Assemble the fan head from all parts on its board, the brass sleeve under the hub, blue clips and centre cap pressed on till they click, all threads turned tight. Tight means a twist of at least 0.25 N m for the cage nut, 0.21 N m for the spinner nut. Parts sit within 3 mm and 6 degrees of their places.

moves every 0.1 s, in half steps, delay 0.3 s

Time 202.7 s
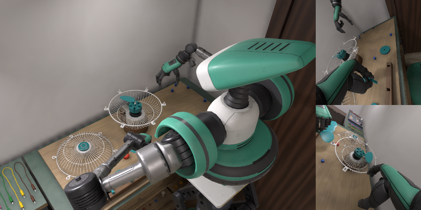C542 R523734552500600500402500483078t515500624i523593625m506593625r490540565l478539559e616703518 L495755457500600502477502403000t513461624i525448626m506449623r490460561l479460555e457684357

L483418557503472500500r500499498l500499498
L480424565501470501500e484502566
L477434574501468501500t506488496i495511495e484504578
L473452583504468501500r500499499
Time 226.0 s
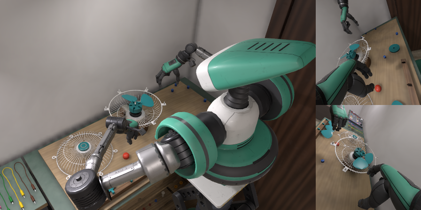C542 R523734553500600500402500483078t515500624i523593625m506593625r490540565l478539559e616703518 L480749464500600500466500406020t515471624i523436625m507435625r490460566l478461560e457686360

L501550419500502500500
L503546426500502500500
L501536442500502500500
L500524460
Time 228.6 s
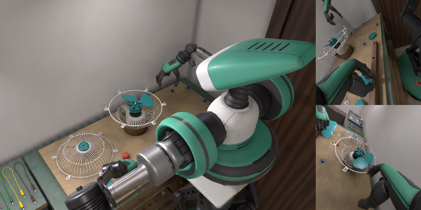C542 R523734553500600500402500483078t515500624i523593625m506593625r490540565l478539559e616703518 L481775433501600500462500408018t515470624i523437625m506437625r490460566l478461560e462676344

hold
hold
hold
hold
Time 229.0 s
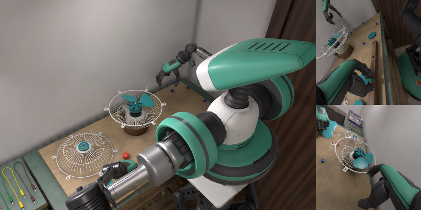C542 R523734552500600500402500483078t515500624i523593625m506593625r490540565l478539559e616703518 L481776433500600500462500408018t515470624i523437625m506437625r490460566l478461560e462677345

hold
Lm500501500
Lt500495500i500504500m500505500
L499500501
Li500505500m500505500
L499500501t500496500i500505500m500505500
Lt500496500i500505500m500505500
Lt500496500i500505500m500500499
Lt500501500i500505500
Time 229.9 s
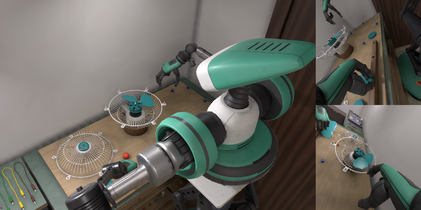C542 R523734552500600500402500483078t515500624i523593625m506593625r490540565l478539559e616703518 L480776433500600500462500408010t515466624i523440625m506441626r490460566l478461560e462677345

Lt500498499i500502500m500503499
L500500500t501492497i499503498m500506498r500500499l501500499
L500488500t502484495i498505497m499509497r500500497l501500497
L500476500t502482493i498508496m499508496
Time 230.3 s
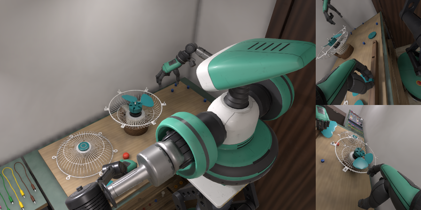C542 R523734553500600500402500483078t515500624i523593625m506593625r490540565l478539559e616703518 L480776433500600500462500408005t515464625i524445626m506443625r490460566l478461560e462677345

L500466503t502487496m499504498r500500497
L499460510500496500500t501492498m500501500r500500497l501500497
L500446528500488500500
L499434547503482500500t502492497i498509497r500500497
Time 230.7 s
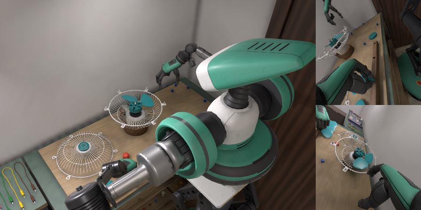C542 R523734553500600500402500483078t515500624i523593625m506593625r490540565l478539559e616703518 L480774433500600500462500408000t515460623i523444626m506449623r490460564l479461557e463676344

L496426558503476500500t502490497m500502499r500500497l500500498
L497422559501474499500
L497420562503474500500
L497420562503474500500r500499498l500499498
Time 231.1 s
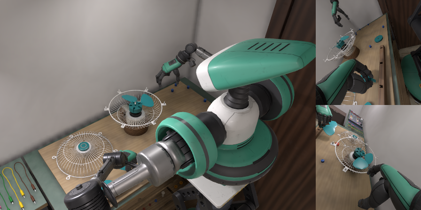C542 R523734552500600500402500483078t515500624i523593625m506593625r490540565l478539559e616703518 L480763439500600501469501405000t515461624i524445625m506448624r490460561l479461555e463672343

L497420562503474500500
L497422565503474500500
L496428569503474500500t502491497i498510496r499499499l500499499
L496434575503474500500
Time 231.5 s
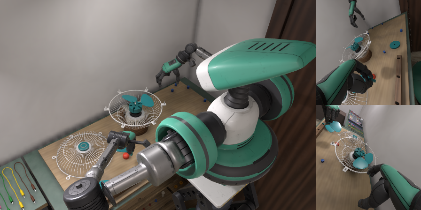C542 R523734552500600500402500483078t515500624i523593625m506593625r490540565l478539559e616703518 L479746452500600502488502401000t515460624i524444626m506448624r491460558l479461553e461674346

L496446583501472501500
L494460591501472501500t502490496m500503499r500498499l500499500e483550605
L494476596503472503500e490544612
L494488599503474503500t502488496i497511496
